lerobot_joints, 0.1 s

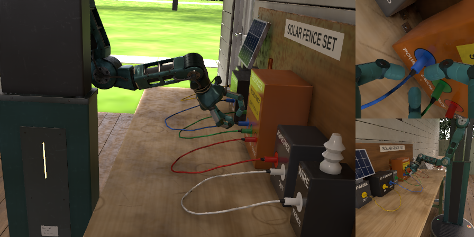R joints 95 13 92 36 -84 43, 104 -524 84, -1 -75 -66, -87 -32 37, 29, tips 0 -24 137, 20 11 136, -20 11 136. Torso joints 759. Base. Camera -1057 -337 469, 95 0 -32, 2 -100 5
{"j1.pos": 95.4, "j2.pos": 13.4, "j3.pos": 91.7, "j4.pos": 36.2, "j5.pos": -83.8, "j6.pos": 43.5, "grip.pos": 20, "thumb_x.pos": 0.0, "thumb_y.pos": -23.5, "thumb_z.pos": 136.8, "index_x.pos": 19.6, "index_y.pos": 11.3, "index_z.pos": 136.4, "middle_x.pos": -19.9, "middle_y.pos": 11.5, "middle_z.pos": 136.3, "t1.pos": 758.6, "forward.pos": 0.0, "left.pos": 0.0, "turn_left.pos": 0.0}

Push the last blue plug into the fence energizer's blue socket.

{"j1.pos": 95.7, "j2.pos": 11.1, "j3.pos": 100.8, "j4.pos": 36.1, "j5.pos": -89.5, "j6.pos": 47.3, "grip.pos": 38, "thumb_x.pos": 0.0, "thumb_y.pos": -37.5, "thumb_z.pos": 143.8, "index_x.pos": 33.6, "index_y.pos": 19.3, "index_z.pos": 144.4, "middle_x.pos": -32.9, "middle_y.pos": 19.5, "middle_z.pos": 144.3, "t1.pos": 758.7, "forward.pos": 0.0, "left.pos": 0.0, "turn_left.pos": 0.0}
